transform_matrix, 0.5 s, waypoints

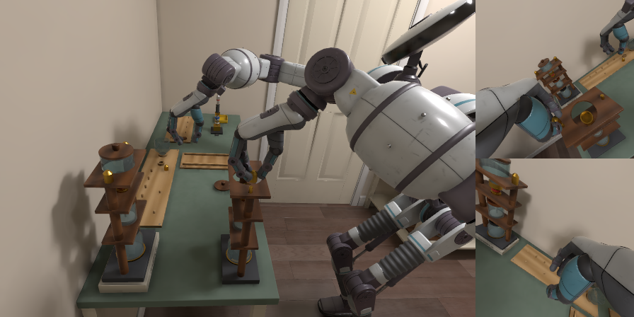R 825 -62 245, -7 2 -100, 100 7 -7, 30, tips 21 33 153, 33 84 154, 9 83 154. L 646 307 348, 1 0 -100, -100 7 -1, 9, tips 21 -41 153, 34 -70 155, 9 -71 154. Base. Camera 745 845 679, -10 -87 -49, -99 7 8
right matrix: -0.065 0.995 -0.070 0.825 0.998 0.067 0.020 -0.062 0.024 -0.069 -0.997 0.245; gripper: 0.030; thumb: 0.021 0.033 0.153; index: 0.033 0.084 0.154; middle: 0.009 0.083 0.154
left matrix: -0.069 -0.998 0.007 0.646 -0.998 0.069 0.003 0.307 -0.004 -0.006 -1.000 0.348; gripper: 0.009; thumb: 0.021 -0.041 0.153; index: 0.034 -0.070 0.155; middle: 0.009 -0.071 0.154
base: 0.000 0.000 0.000

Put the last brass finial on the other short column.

right matrix: -0.118 0.993 -0.003 0.899 0.993 0.118 -0.003 -0.188 -0.002 -0.003 -1.000 0.119; index: 0.034 0.082 0.154
left matrix: -0.069 -0.998 0.006 0.645 -0.998 0.069 0.004 0.308 -0.004 -0.006 -1.000 0.348; gripper: 0.000; thumb: 0.022 -0.050 0.151; index: 0.033 -0.066 0.154; middle: 0.009 -0.067 0.152
